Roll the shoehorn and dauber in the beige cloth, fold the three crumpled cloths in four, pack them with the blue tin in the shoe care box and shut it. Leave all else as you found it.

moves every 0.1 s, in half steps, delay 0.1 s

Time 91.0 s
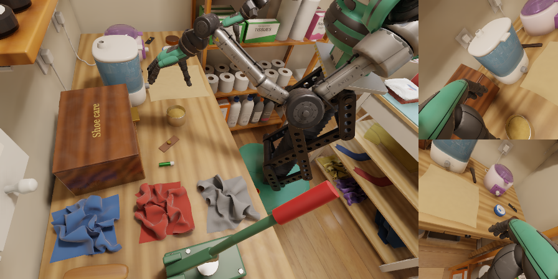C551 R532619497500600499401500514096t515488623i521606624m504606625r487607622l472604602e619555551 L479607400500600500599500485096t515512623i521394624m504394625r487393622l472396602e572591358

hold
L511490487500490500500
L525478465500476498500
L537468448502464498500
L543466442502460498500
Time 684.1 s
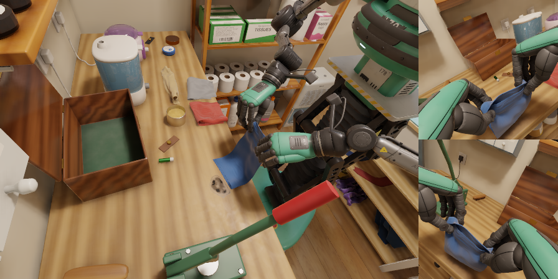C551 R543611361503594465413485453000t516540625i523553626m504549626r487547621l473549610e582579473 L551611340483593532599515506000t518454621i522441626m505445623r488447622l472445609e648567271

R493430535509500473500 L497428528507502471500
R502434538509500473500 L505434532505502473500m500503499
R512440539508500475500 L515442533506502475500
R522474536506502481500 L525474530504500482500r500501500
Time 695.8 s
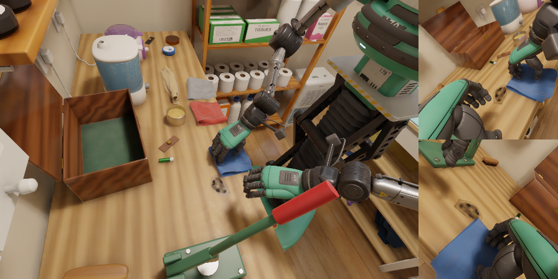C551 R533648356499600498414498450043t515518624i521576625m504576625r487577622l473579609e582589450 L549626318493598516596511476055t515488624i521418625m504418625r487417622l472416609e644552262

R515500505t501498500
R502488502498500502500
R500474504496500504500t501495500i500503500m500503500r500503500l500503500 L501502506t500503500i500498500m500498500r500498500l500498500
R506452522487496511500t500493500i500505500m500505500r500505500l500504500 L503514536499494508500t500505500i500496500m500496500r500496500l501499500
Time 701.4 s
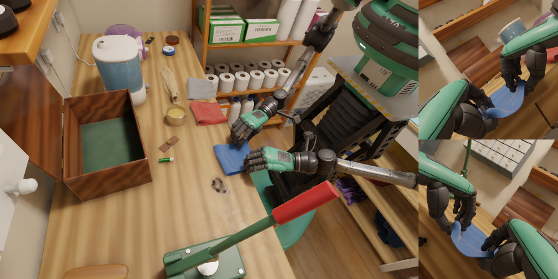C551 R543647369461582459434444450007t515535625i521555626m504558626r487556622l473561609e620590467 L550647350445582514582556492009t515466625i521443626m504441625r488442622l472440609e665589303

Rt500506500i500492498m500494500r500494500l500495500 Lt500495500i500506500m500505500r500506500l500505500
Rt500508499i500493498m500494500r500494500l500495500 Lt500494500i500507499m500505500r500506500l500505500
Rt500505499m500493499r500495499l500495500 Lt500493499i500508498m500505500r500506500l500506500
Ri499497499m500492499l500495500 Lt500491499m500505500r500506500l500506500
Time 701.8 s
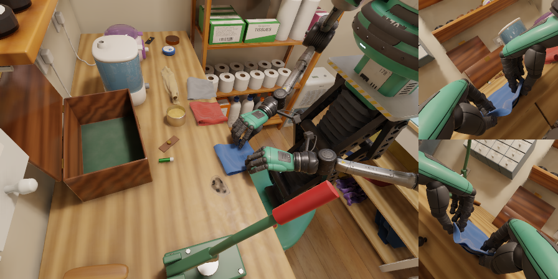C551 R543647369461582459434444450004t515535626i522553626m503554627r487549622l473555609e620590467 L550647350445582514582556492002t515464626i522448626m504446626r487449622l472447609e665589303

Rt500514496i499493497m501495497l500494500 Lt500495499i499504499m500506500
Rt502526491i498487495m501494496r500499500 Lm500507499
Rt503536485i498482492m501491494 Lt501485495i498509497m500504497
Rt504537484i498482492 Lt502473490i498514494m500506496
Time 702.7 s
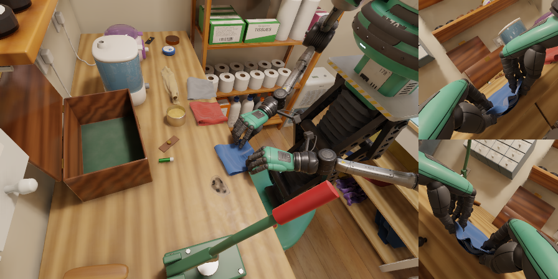C551 R543647369461582459434444450002t516536626i522552626m503554627r487547621l473549609e620590467 L550647350445582514582556492000t515462626i521447626m504448626r488453622l472451609e665589303

R492476505502502496500 L495476494501500494500
R486462503503500490500 L489460493503500490500
R480450498504500484500 L481450492504500484500
R465430495508500475500e368456545 L469430489508500475500
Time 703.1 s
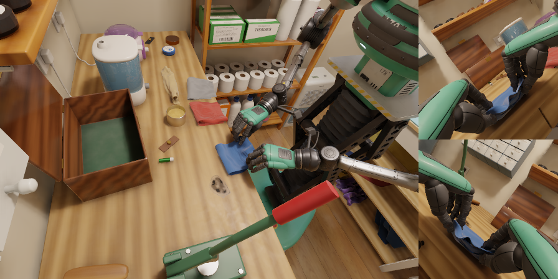C551 R541640369466585461430449450002t516537626i522553626m503554627r487547621l473549609e610587473 L549640349450585516586551494000t515462626i521447627m504448626r488453622l472451609e661586294

R455418492509500467500e355446534 L458416484509500467500
R453422492511500469500 L456420484507500467500
R457436492509500473500 L458434486505500473500
R461442494508500477500 L463442489506500477500
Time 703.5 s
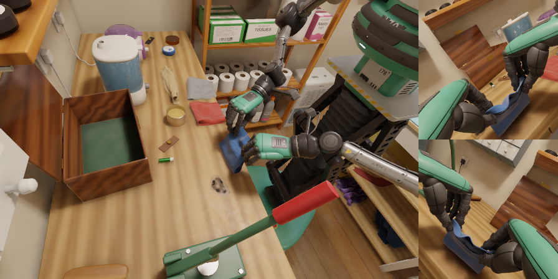C551 R534626367483593466422467447001t516537626i522553626m503553626r487547621l473549609e586579477 L541626346468593520594533496000t515462626i521447627m504448626r488453622l472451609e643577279

R459442494506500481500 L463442489506500479500
R453440490505500485500 L454442486504500484500
R445440489505500487500 L446440483503500488500e438470486
R439438488503500490500 L440438484501500490500
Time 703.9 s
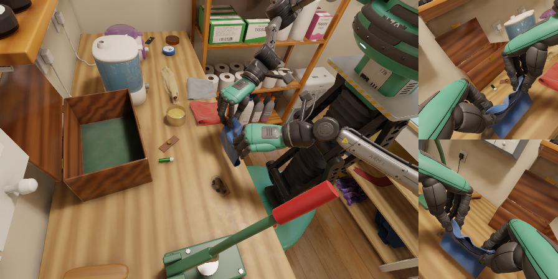C551 R526614365494595469419478446001t516537626i522553626m503553626r487547621l473549609e575573474 L533615345479595524597522497000t515462626i521447627m504448626r488453622l472451609e632572276

R437438488503500490500 L440436484501500492500
R437438488e450470477 L440438484501500494500
R437438488 L438438484
R437440488 L436440484
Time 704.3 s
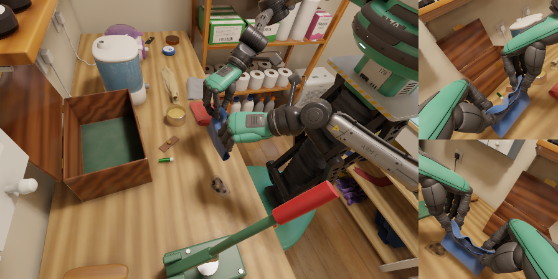C551 R514603362499595470418482446001t516537626i522553626m503553626r487547621l473549609e565568470 L522603342484596525598518496000t515462626i521447627m504448626r488453622l472451609e621567276

R439444488 L438442484
R455460494 L459460488
hold
L495496494
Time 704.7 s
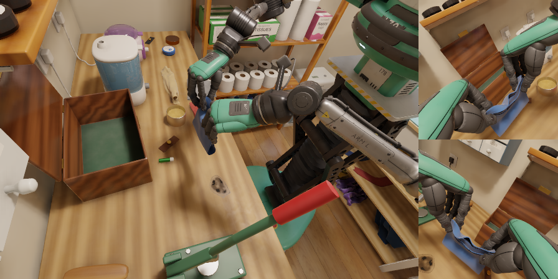C551 R506595361499595470418482446001t516537626i522553626m503553626r487547621l473549609e560565466 L513596340484596525598518496000t515462626i521447627m504448626r488453622l472451609e614565277

hold
hold
L498498496
R496500500
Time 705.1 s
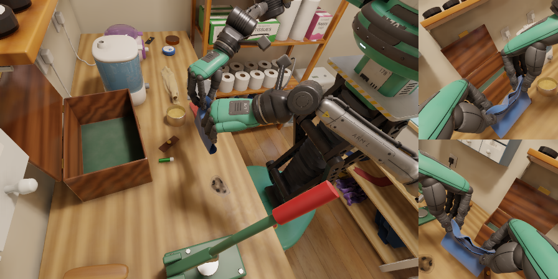C551 R506595361499595470418482446001t516537626i522553626m503553626r487547621l473549609e560565466 L513595340484596525598518496000t515462626i521447627m504448626r488453622l472451609e614565277

hold
hold
hold
hold
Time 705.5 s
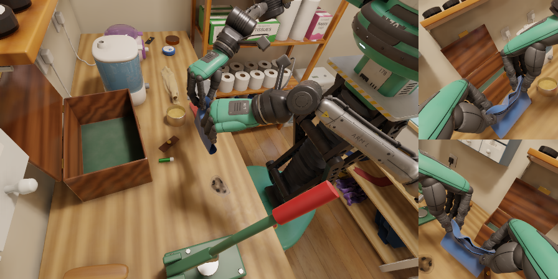C551 R506595360499595470418482446001t516537626i522553626m503553626r487547621l473549609e560565466 L513595340484596525598518496000t515462626i521447627m504448626r488453622l472451609e614565277

hold
hold
hold
hold
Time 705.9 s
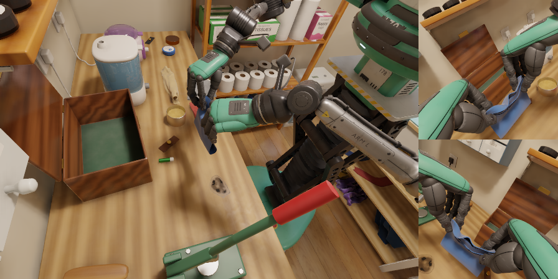C551 R506595360499595470418482446001t516537626i522553626m503553626r487547621l473549609e560565466 L513595340484596525598518496000t515462626i521447627m504448626r488453622l472451609e614565277

hold
hold
hold
R496498502
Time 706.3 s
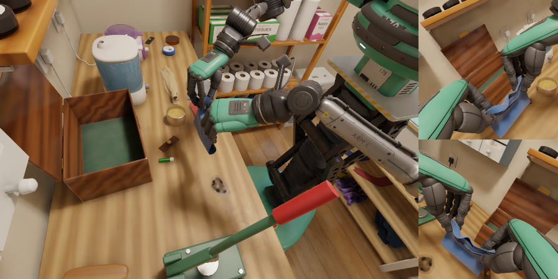C551 R506595360499595470418482446001t516537626i522553626m503553626r487547621l473549609e560565466 L513595340484596525598518496000t515462626i521447627m504448626r488453622l472451609e614565277

Re496504500 Le498502496
Re494510501 Le496508496
Re494516501 L500498496500498500500e495516494
Re492520499 Le493520495
